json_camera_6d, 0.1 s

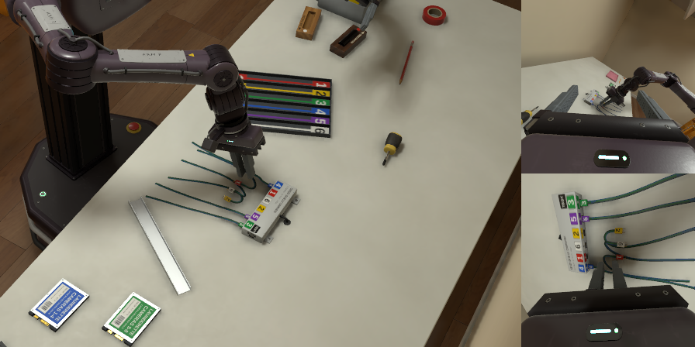R -33 -5 1918, 20 75 64, -88 -15 45, 14. L 180 -361 1907, -32 75 -57, -84 -51 -20, 110. Camera 2309, 7 -64 -76
{"right": {"position": [-0.033, -0.005, 1.918], "rotation": [-0.434, 0.648, -0.626, -0.880, -0.154, 0.450], "gripper": 0.014}, "left": {"position": [0.180, -0.361, 1.907], "rotation": [0.442, -0.415, -0.796, -0.838, -0.508, -0.200], "gripper": 0.110}}

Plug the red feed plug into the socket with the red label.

{"right": {"position": [-0.044, -0.003, 1.920], "rotation": [-0.730, 0.569, -0.378, -0.628, -0.342, 0.699], "gripper": 0.014}, "left": {"position": [0.179, -0.360, 1.906], "rotation": [0.440, -0.415, -0.796, -0.838, -0.507, -0.199], "gripper": 0.110}}
